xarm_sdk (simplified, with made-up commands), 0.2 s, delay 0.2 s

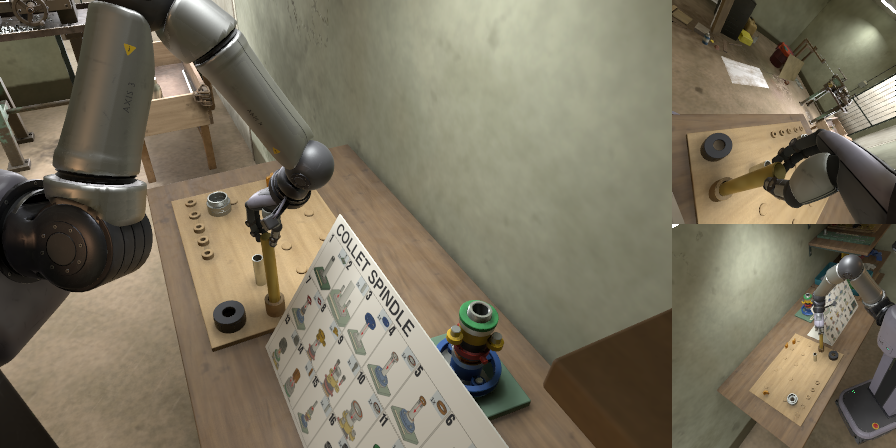R 311 -269 198, 0 0 -100, 46 89 0, 14, tips 13 26 104, 20 53 105, 4 52 106, -8 34 50. Base. Camera -279 -522 730, 76 17 -62, 21 -98 -1
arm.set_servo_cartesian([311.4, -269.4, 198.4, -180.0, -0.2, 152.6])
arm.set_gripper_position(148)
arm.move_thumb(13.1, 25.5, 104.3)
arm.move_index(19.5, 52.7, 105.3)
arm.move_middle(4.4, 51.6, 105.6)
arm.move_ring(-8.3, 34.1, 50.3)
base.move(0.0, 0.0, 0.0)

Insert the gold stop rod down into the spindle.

arm.set_servo_cartesian([341.0, -299.3, 301.4, -180.0, -0.1, 149.6])
arm.set_gripper_position(0)
arm.move_thumb(15.0, 47.3, 95.6)
arm.move_index(17.9, 41.4, 101.1)
arm.move_middle(4.4, 39.9, 100.3)
arm.move_ring(-8.3, 35.2, 47.5)
base.move(-0.1, 0.0, 0.0)
